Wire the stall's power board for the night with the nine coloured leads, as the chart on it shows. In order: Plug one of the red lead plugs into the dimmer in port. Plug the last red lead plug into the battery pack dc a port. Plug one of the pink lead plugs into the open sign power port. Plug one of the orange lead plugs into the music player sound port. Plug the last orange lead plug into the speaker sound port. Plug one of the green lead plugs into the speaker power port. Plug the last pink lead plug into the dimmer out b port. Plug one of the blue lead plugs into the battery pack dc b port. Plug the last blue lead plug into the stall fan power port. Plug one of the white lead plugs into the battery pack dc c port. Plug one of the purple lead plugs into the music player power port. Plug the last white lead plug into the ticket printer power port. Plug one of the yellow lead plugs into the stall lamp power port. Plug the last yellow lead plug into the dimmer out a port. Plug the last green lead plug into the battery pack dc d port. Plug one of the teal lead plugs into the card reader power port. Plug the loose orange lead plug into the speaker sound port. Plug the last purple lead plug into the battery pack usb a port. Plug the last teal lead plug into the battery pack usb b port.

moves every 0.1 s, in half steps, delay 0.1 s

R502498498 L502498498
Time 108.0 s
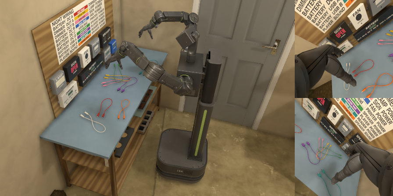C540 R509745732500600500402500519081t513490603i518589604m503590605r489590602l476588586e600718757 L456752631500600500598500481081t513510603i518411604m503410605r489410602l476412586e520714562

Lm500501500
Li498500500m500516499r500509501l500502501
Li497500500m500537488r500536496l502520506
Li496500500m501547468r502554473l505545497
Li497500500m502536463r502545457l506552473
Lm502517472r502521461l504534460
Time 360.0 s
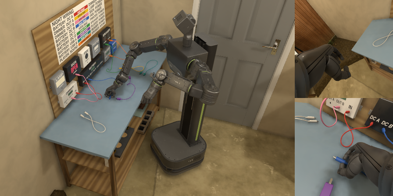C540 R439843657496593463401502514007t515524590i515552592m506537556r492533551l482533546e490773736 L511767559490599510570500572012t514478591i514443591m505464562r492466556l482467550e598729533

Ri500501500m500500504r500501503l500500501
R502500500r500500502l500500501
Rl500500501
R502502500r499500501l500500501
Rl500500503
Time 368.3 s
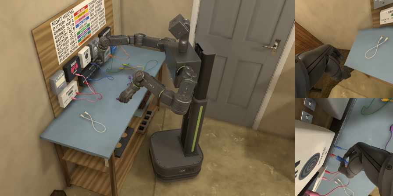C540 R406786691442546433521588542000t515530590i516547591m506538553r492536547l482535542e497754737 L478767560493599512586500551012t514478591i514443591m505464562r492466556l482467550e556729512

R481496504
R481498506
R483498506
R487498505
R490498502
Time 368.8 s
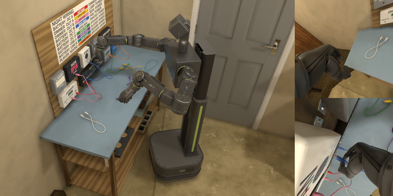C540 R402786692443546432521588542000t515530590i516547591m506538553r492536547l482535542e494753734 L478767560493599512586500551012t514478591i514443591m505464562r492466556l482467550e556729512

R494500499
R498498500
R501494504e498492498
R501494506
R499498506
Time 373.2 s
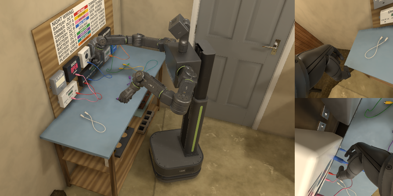C540 R402786694442546433521588543019t513517590i514562591m506536562r492534555l482533550e494752734 L478767560493599512586500551012t514478591i514443591m505464562r492466556l482467550e556729512

R562482529t501507499i501493498m500500499r500500499l500500499
R577480540498498498500t500502500i500498500m500501500r500500501l500499500
R590478551497498497500t501503501i501496501l500499500
R603480565496498493500i500498501r500500501l500500501
R614486577495500489500t500502500
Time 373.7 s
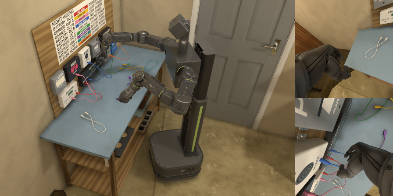C540 R415782700442546432521588542014t514521590i514558591m506537562r492534556l482532550e505751746 L478767560493599512586500551012t514478591i514443591m505464562r492466556l482467550e556729512

R622494585493500485500i500496499r500500499l500501500
R625500590492502483500t501511496i502488495m500500498r500500498l500500498
R628504594494506481500t500501499i500498499m499500500r500500499l500500499
R628508594497510478500t500499501i499503502
R628510594501512475500i499507503m500500501r500500501l500500501e612446534
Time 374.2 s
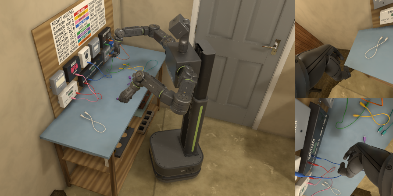C540 R440782717445548432530588537002t515528588i516549589m505537561r492534555l482533549e529743761 L478767560493599512586500551012t514478591i514443591m505464562r492466556l482467550e556729512

R628512594509514475500
R628512594517514478500
R626512594531512483500e604416499
R623506597542508488500e597394484
R617502600555504491500e588386472
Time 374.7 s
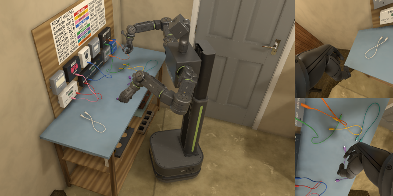C540 R467785737446561442547579540010t514523591i515556592m505537562r492534555l482533550e553730765 L478767560493599512586500551012t514478591i514443591m505464562r492466556l482467550e556729512

R604496597561500496500
R588494589559498499500
R566496573549498501500
R545498555537498500500
R529498536525498501500
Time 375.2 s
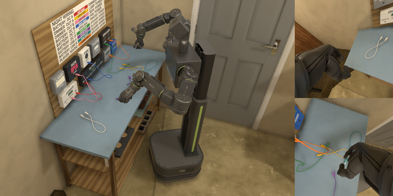C540 R488785757448580471549556566010t514523591i515556592m505537562r492534555l482533550e569711759 L479767560493599512586500551012t514478591i514443591m505464562r492466556l482467550e556729512

hold
hold
hold
hold
hold
B502505501
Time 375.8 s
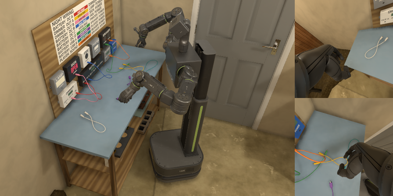C540 R491785762448583479549549572010t514523591i515556592m505537562r492534555l482533550e572708757 L478767560493599512586500551012t514478591i514443591m505464562r492466556l482467550e556729512

B507513503
B512523506
B516532508
B520541510
B523547511
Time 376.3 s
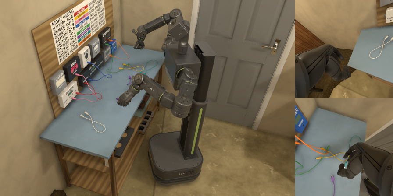C540 R487786752448583478548549573010t514523591i515556592m505537562r492534555l482533550e567708747 L477767549493599511585500553012t514478591i514443591m505464562r492466556l482467550e555729502

B526553512
B528557514
B529559514
B529560514
B529559514
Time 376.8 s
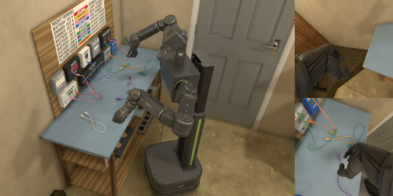C540 R473785715449583476544549575010t514523591i515556592m505537562r492534555l482533550e554708715 L473767512492599511582500557012t514478591i514443591m505464562r492466556l482467550e554729470

B528557514
B526553513
B524548512
B521541510
B516533508
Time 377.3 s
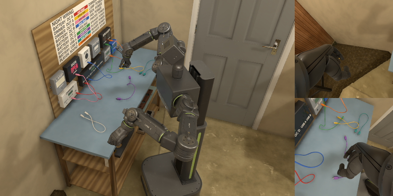C540 R461785677451583474540549578010t514523591i515556592m505537562r492534555l482533550e542708681 L472768474492599511579500561012t514478591i514443591m505464562r492466556l482467550e554729436

B512524506
B508515503
B503506501
B503505502
B508512504
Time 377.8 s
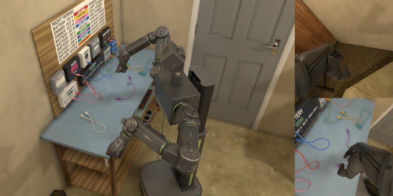C540 R457785662451583473539549578010t514523591i515556592m505537562r492534555l482533550e538708668 L471768459491599511578500562012t514478591i514443591m505464562r492466556l482467550e554729423

B515522505
B520531507
B525538510
B529544512
B533549513
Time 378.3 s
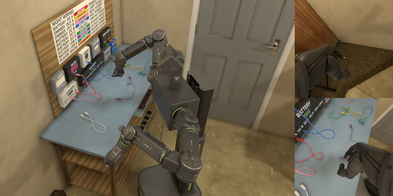C540 R451785644452583471537549579010t514523591i515556592m505537562r492534555l482533550e531708652 L470767443491599511577500564012t514478591i514443591m505464562r492466556l482467550e554729408

B535553513
B536555514
B537556515
B537556515
B535554514
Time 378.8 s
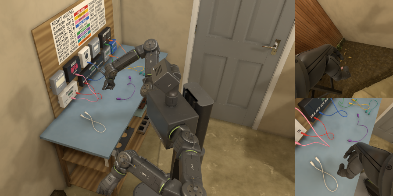C540 R438785605453583469533549581010t514523591i515556592m505537562r492534555l482533550e517708617 L467767405491599510573500568012t514478591i514443591m505464562r492466556l482467550e553729374

B533550513
B530545512
B526540510
B522533508
B517525506
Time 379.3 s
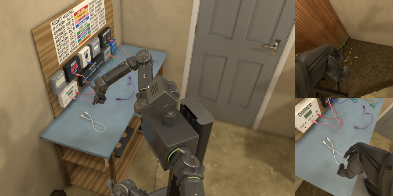C540 R428785568455583467529549583010t514523591i515556592m505537562r492534555l482533550e507708584 L467768369490599510570500572012t514478591i514443591m505464562r492466556l482467550e554729343

B511516504
B505507502
hold
hold
hold
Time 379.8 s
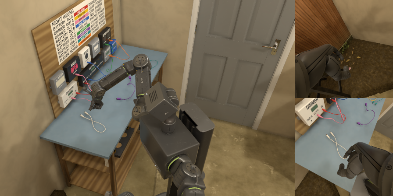C540 R425785558455583466528549583010t514523591i515556592m505537562r492534555l482533550e504708574 L467767359490599510569500572012t514478591i514443591m505464562r492466556l482467550e554729334

hold
hold
R502498500
hold
hold
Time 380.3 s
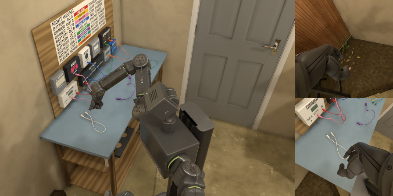C540 R425785558455583466528549583010t514523591i515556592m505537562r492534555l482533550e504708575 L467768359490599510569500572012t514478591i514443591m505464562r492466556l482467550e554729334

hold
hold
R500502510504502501500
R499506525511502502500
R494518545517504502500
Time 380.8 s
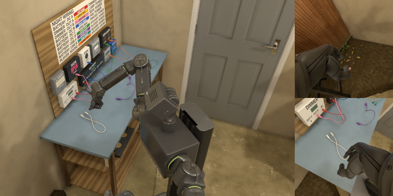C540 R425785558455583467528548583010t514523591i515556592m505537562r492534555l482533550e504708575 L467767360490599509569500572012t514478591i514443591m505464562r492466556l482467550e554729334

R486528563525508502500
R474546584533512501500
R463560597536514498500
R451576601538516495500
R442586597537518493500
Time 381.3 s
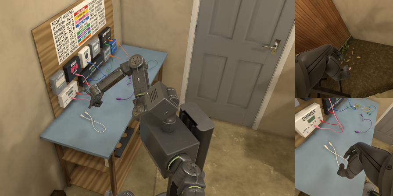C540 R421793573454587485533533589010t514523591i515556592m505537562r492534555l482533550e497710575 L467767360490599509569500572012t514478591i514443591m505464562r492466556l482467550e554729334

R440594586533520492500
R439596573529520491500
R445594558523518491500
R453590546516516490500
R461584534510516491500
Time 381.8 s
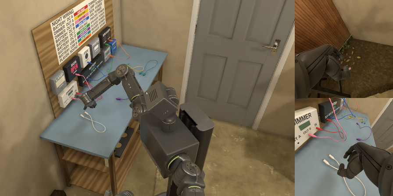C540 R408812592460591509546511588010t514523591i515556592m505537562r492534555l482533550e477729575 L467767360490599509569500572012t514478591i514443591m505464562r492466556l482467550e554729334

R467578526508514492500
R473568518507512494500
R479556515505508495500
R486540509503506497500
R491526506
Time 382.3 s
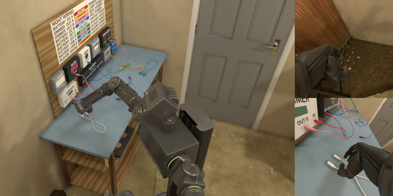C540 R401828598467593518554503584010t514523591i515556592m505537562r492534555l482533550e466747570 L467767360490599509569500572012t514478591i514443591m505464562r492466556l482467550e554729334

R497514503
R498504500
hold
hold
R502498500500502500500
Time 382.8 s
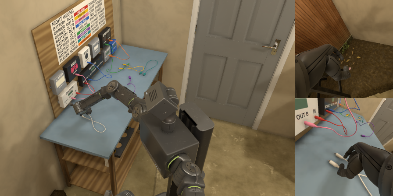C540 R400832599468593519555502583010t514523591i515556592m505537562r492534555l482533550e464752568 L467767360490599509569500572012t514478591i514443591m505464562r492466556l482467550e554729334

hold
hold
hold
R498506502500504500500
R493516506500508500500
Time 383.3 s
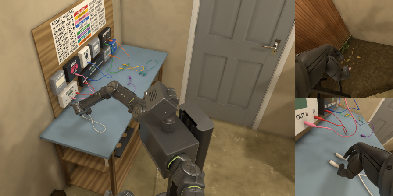C540 R400832599468593519556502583010t514523591i515556592m505537562r492534555l482533550e464752568 L467767360490599509569500572012t514478591i514443591m505464562r492466556l482467550e554729334

R486532509502514500500
R480542511502516502500
R483544508502514502500
R491538504500510502500
R498526498
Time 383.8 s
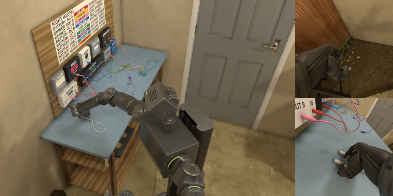C540 R396840601470593523564502577010t514523591i515556592m505537562r492534555l482533550e459761562 L467767360490599509569500572012t514478591i514443591m505464562r492466556l482467550e554729334

R500516498500502500500
R502508498
Rt500503500i500497500
R502500502t500505500i500495500
R505500503
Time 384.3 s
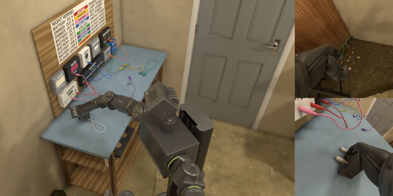C540 R396843601471593523565502576009t514525591i515554592m505537562r492534555l482533550e457765558 L467767360490599509569500572012t514478591i514443591m505464562r492466556l482467550e554729334

R505498503i501495500
Ri501495500
Rt500499500i500495500
Rt501502497i501495497
Rt502512492i503488491m500500498r500500498l501500498
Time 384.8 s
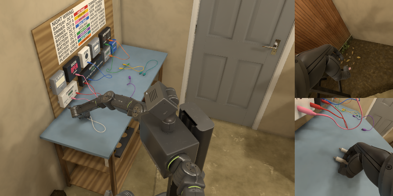C540 R396843602471593523565502576003t514527591i515548592m506537562r492534555l482533550e458765559 L467767360490599509569500572012t514478591i514443591m505464562r492466556l482467550e554729334

Rt503521486i504482484m500500497
Rt503524485i505479484r500500497
Rt503523486m500500497l501500498
Rr500500498
Ri505479483m500500497r500500498l500500498
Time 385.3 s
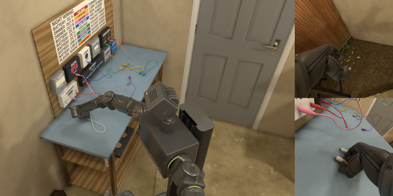C540 R396843602471593523565502576000t515529590i516547591m506537558r492534553l483533547e458765559 L467767360490599509569500572012t514478591i514443591m505464562r492466556l482467550e554729334

R504498499t503523484r500500498l500500498
hold
Rm500500498r500500498l500500498
hold
hold
R502490498m500500498r499501498l500501499
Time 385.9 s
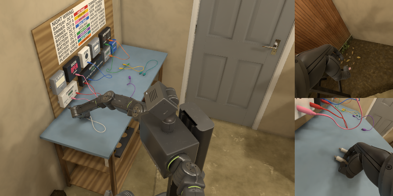C540 R396843602471593523565502576000t515529590i516547591m506537555r492534549l482533544e458765559 L467767360490599509569500572012t514478591i514443591m505464562r492466556l482467550e554729334

R502482498
R503464497497500503500
R509444494489500507500
R517418484478500513500
R525396474466500520500
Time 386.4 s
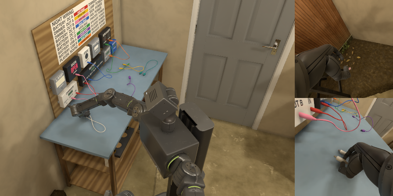C540 R396838601469593521565504576000t515530590i516547591m506537553r491534548l482534544e460761562 L467767360490599509569500572012t514478591i514443591m505464562r492466556l482467550e554729334

R533380456450498526500
R539376436439496530500e584348553
R541386417429496531500e590360537
R543400402423496532500e595388528
R539420391421498532500
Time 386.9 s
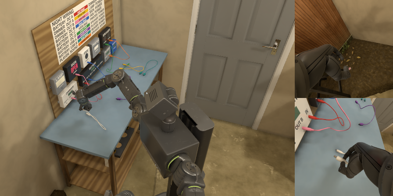C540 R401815590451587490559541570000t515530590i516547591m506537553r491534548l482534543e475732574 L467767360490599509569500572012t514478591i514443591m505464562r492466556l482467550e554729334

R533438384421502532500
R525458386425508531500
R519472393431514532500
R509484414447516527500
R507492439463514519500
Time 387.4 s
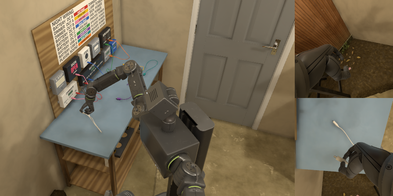C540 R406802565432556453545582534000t514530590i516547591m506537553r491534548l482534543e491721578 L467767360490599509569500572012t514478591i514443591m505464562r492466556l482467550e554729334

R503496467480508511500
hold
hold
R502498498
hold
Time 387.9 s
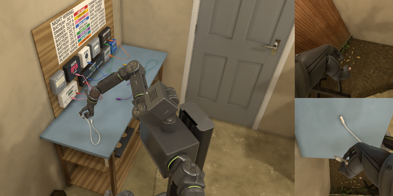C540 R406801557424542450539590518000t514530590i516547591m506537553r491534548l482534543e494722578 L467767360490599509569500572012t514478591i514443591m505464562r492466556l482467550e554729334

hold
hold
hold
B498498501
B493493503
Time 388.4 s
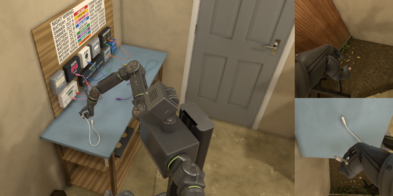C540 R406801557425542450539590518000t514530590i516547591m506537553r491534548l482534543e494722578 L467767360490599509569500572012t514478591i514443591m505464562r492466556l482467550e554729334

R504498501 B485486506
B478478509
R506500507498500500500 B471471512
R502502508 B465465514
B460460516
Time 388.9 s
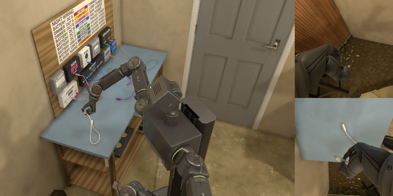C540 R409801567426542447538590519000t514530590i516547591m506537553r491534548l482534543e496722589 L476767372490599509567500575012t514478591i514443591m505464562r492466556l482467550e562729347

B456456518
B454454519
B453453519
B453453519
B455455519
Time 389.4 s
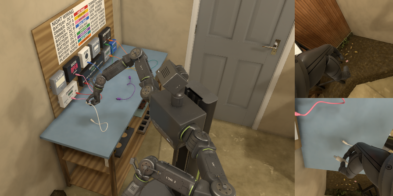C540 R412801591430542442537591521000t514530590i516547591m506537553r491534548l482534543e498722618 L492767400489599508561500579012t514478591i514443591m505464562r492466556l482467550e580729380

B458458517
B463462515
B468468513
B474475511
B481481508
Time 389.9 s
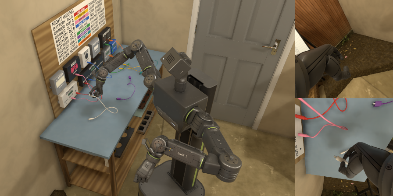C540 R414801611434542438536591523000t514530590i516547591m506537553r491534548l482534543e497722644 L505767426489599507556500583012t514478591i514443591m505464562r492466556l482467550e594729412

B489489505
B495495502
B494496502
B486491505
B477484508
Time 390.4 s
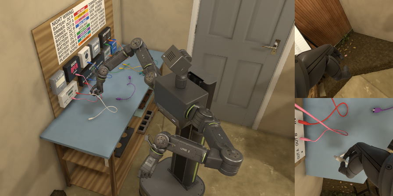C540 R414801614435542437535590524000t514530590i516547591m506537553r491534548l482534543e497722651 L508768430489599508555500583012t514478591i514443591m505464562r492466556l482467550e598729421

B468478511
B461473514
B455468516
B451465518
B448463519
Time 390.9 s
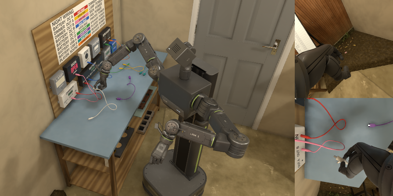C540 R419801631438542434534591526000t514530590i516547591m506537553r491534548l482534543e500722669 L522767452488599507551500586012t514478591i514443591m505464562r492466556l482467550e611729444

B447462519
R502498502 B446461519
B447462519
B450465518
B455468516
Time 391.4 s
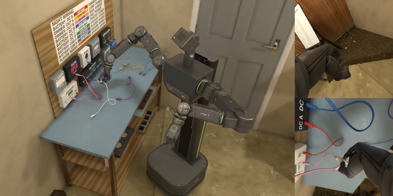C540 R424801654443542430532591528000t514530590i516547591m506537553r491534548l482534543e501722698 L540767483488599506544500590012t514478591i514443591m505464562r492466556l482467550e629729481

B461472514
B467477512
Rt504524484i506477482m500501500r500501499l500501499 B475482509
B484488506
B492495503
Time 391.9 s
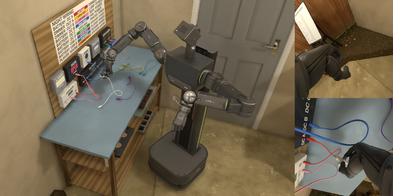C540 R426801669446542427531591529000t514530590i515547592m506538553r491535547l482534543e501722717 L550767504487599505540500591012t514478591i514443591m505464562r492466556l482467550e640729508

B494497502
B489495504
B479490507
B469485510
B460481513
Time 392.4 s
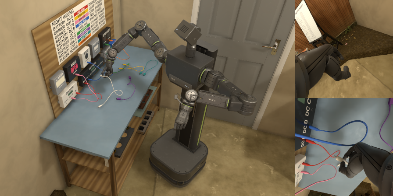C540 R427801672447543426530590530000t514530590i515547592m506538553r491535547l482535543e502722723 L554768509487599506539499592012t514478591i514443591m505464562r492466556l482467550e644729516

B453478515
B447475517
B443473518
B441472519
B440471520
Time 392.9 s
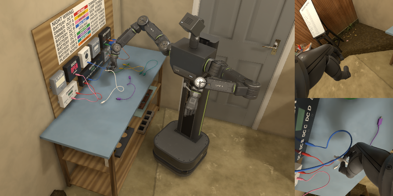C540 R434801693452542423528590532000t514530590i515547592m506538553r491535547l482535543e506722746 L571767538487599505533500594012t514478591i514443591m505464562r492466556l482467550e659729547

B441471520
B444473519
B448475517
B453478515
B460481513
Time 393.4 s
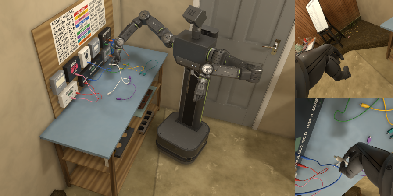C540 R440801715458542420526591534000t514530590i515547592m506538553r491535547l482535543e507722772 L587767570487599503526500597012t514478591i514443591m505464562r492466556l482467550e675729585

B469485510
B478490507
B487495504
hold
hold
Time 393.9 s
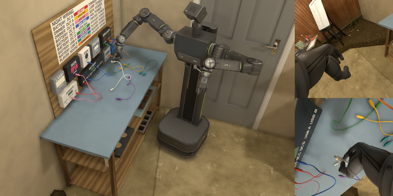C540 R443801724460542418525591534000t514530590i515547592m506538553r491535547l482535543e508722786 L594767583487599503523500597012t514478591i514443591m505464562r492466556l482467550e682729604

hold
hold
hold
hold
hold
